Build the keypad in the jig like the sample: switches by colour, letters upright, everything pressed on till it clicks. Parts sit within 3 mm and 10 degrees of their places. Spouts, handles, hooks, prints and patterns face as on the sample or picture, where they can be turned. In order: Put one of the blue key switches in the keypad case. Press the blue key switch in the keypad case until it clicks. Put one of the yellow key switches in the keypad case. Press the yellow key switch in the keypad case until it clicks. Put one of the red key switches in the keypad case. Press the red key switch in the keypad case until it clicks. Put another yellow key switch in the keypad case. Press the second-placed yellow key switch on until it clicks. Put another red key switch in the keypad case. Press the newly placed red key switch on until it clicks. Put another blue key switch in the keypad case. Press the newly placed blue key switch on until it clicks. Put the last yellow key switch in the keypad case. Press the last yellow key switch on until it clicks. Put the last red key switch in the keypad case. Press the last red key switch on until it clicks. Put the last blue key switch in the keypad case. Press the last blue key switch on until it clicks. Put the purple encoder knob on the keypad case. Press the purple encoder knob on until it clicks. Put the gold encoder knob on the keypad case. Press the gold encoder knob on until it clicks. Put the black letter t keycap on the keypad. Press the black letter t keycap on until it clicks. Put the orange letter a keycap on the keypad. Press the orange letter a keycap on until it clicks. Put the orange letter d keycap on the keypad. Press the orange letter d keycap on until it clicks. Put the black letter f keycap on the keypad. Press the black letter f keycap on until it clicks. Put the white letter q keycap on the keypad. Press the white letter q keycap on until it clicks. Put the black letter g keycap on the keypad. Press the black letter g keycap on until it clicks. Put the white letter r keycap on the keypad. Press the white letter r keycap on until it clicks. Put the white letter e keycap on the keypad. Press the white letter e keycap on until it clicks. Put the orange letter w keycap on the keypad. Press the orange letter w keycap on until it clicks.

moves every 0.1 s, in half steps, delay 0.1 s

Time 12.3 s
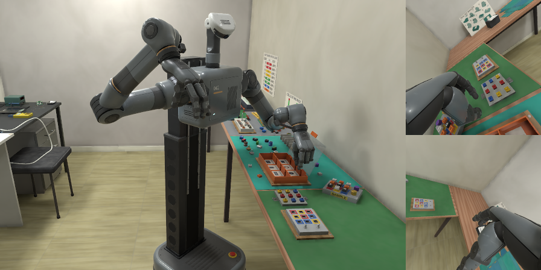C520 R488553450500600501574501433096t517487622i529606623m506607625r482607621e415567499 L598632529500600500481500598009t517471623i525436625m506456575r487460567e593618637

L497532476500486500500
L496542469500480500500
L494546467500480500500
L496542471500482500500
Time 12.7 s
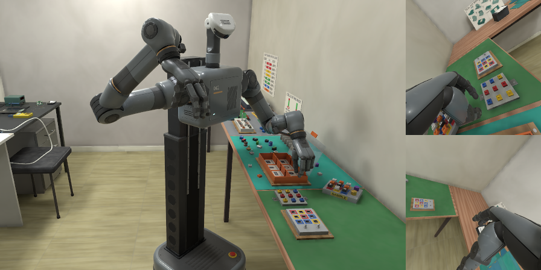C520 R488553449500600501574501433096t517487622i529606623m506607625r482607621e415567499 L598639524500600500470500595009t517471623i525436625m506456575r487460567e590620633

L498530480500488500500
L498520489497494500500
hold
L500502500500498500500
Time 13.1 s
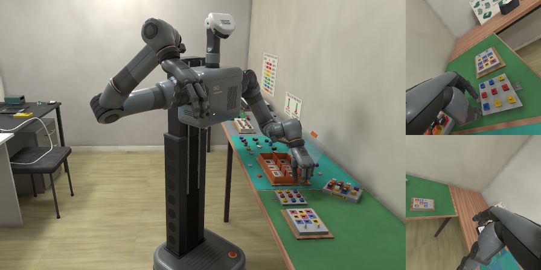C520 R488553449500600501574501433096t517487622i529606623m506607625r482607621e415567499 L597645520500600499463501593009t517471623i525436625m506456575r487460567e587623630

hold
hold
hold
L499506499
L499512499499500499500
